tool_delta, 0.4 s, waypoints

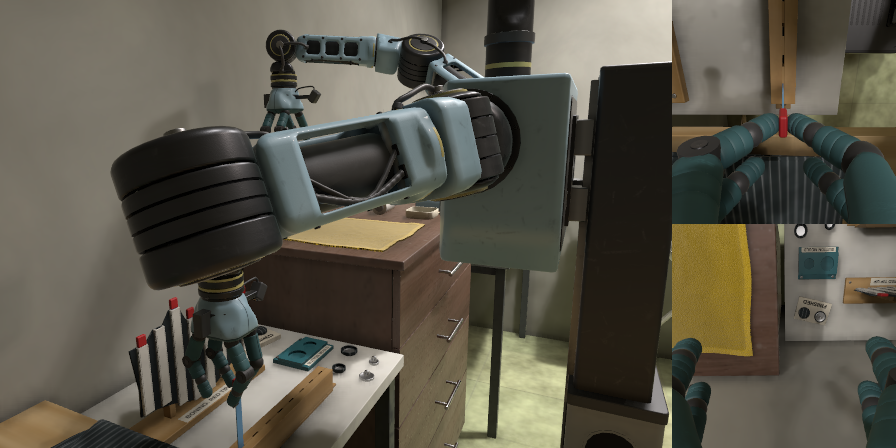R -115 56 1124, 0 100 0, -46 0 -89, 112, tips 19 -66 131, 19 66 131, -19 66 131, -19 -66 131. L -155 353 605, 0 100 0, 89 0 -46, 3, tips 19 9 132, 19 -10 131, -19 -23 131, -19 23 131. Base. Camera 449, 0 21 98, 100 2 0

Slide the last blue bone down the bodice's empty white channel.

R500500500500500500500 L504482410500500500497t500497499i500504498m500500500r500501500 B500500500
